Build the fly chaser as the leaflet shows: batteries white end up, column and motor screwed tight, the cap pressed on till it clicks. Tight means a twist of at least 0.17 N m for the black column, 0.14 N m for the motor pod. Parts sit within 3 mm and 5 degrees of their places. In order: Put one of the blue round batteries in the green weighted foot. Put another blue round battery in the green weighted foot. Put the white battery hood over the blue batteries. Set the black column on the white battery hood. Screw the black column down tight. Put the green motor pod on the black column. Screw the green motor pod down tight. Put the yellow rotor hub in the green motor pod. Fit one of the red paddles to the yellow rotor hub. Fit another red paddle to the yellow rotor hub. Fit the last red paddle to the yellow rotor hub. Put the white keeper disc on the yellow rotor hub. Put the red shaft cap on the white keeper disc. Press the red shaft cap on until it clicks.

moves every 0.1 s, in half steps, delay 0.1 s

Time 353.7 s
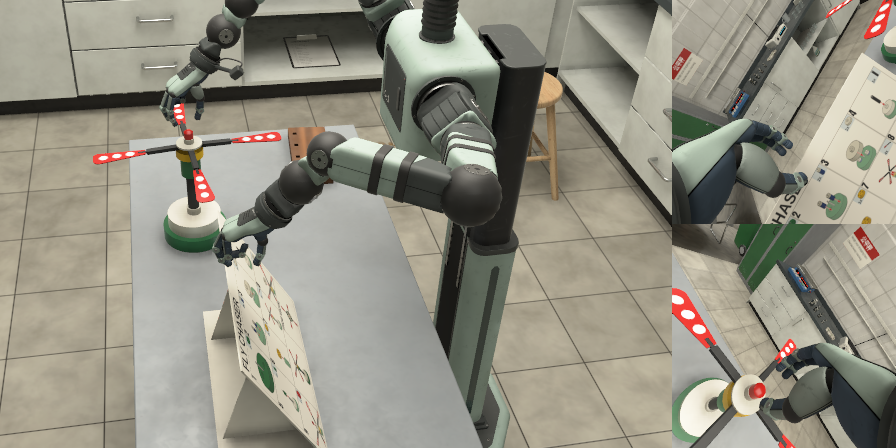C538 R427744651500600500409500459038t512514604i520565606m505564605r492534556e494644680 L468744535500600500600500495034t512484605i520438606m505437605r492467556e556687510

R502524502
R502526504
R502524504
R504522502
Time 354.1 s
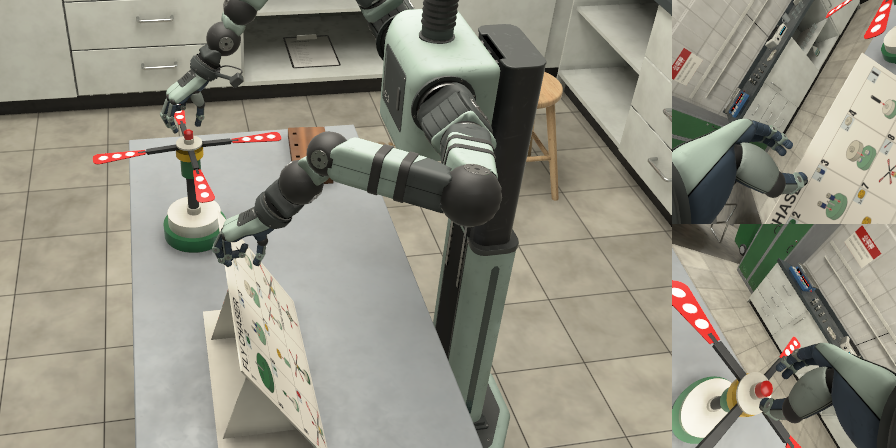C538 R427749651500600500409500459038t512514604i520565606m505564605r492534556e491646679 L468744535500600500600500495034t512484605i520438606m505437605r492467556e556687510

R504516502
R502510502
hold
hold
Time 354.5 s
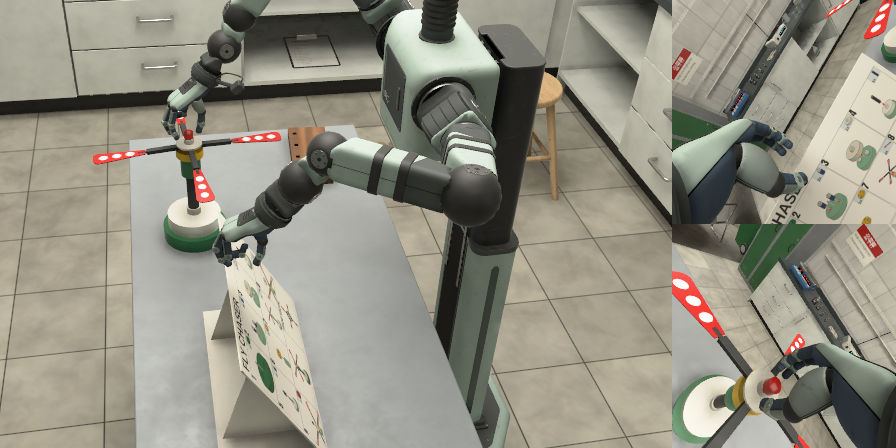C538 R427753651500600500409500459038t512514604i520565606m505564605r492534556e489648679 L468744535500600500600500495034t512484605i520438606m505437605r492467556e556687510

hold
Rt500504500i500496500m500496500
Rt500505500i500494500m500495500
Rt500505500m500495500
Rt500504500i500494500m500495500
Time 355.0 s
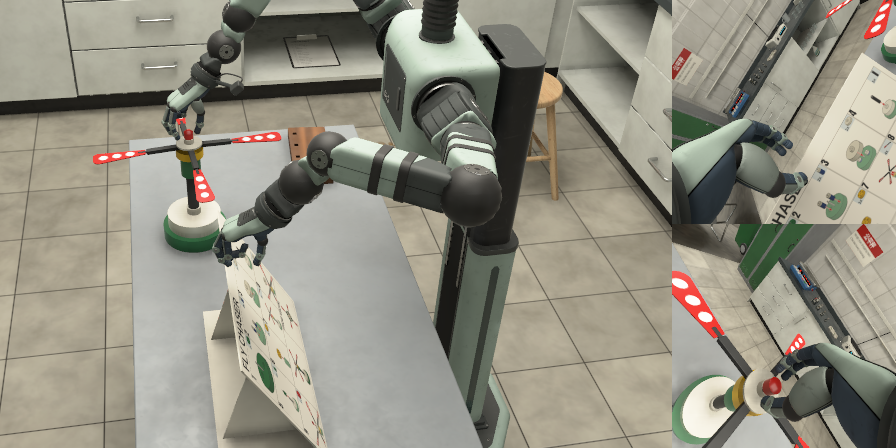C538 R427753651500600500409500459031t513517604i520561606m505561605r492534556e489648679 L468744535500600500600500495034t512484605i520438606m505437605r492467556e556687510

Rt500504500i500494500m500495500
Rt500504500i500494500m500495500
Rt500504500i500494500m500495500
Rt500499500i500494500m500495500
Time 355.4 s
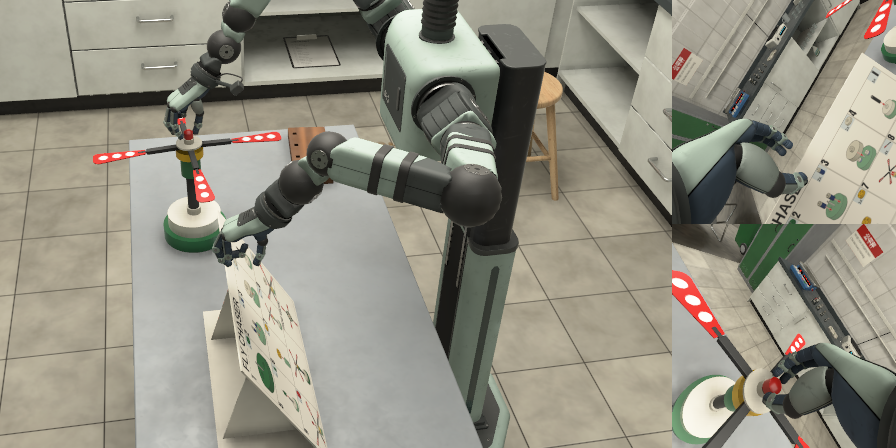C538 R427753651500600500409500459021t513521605i520554606m505555605r492534556e489648679 L468744535500600500600500495034t512484605i520438606m505437605r492467556e556687510

Rt500499500i500494500m500495500
Ri500493500m500495500
Ri500499499m500495500
Rm500495500
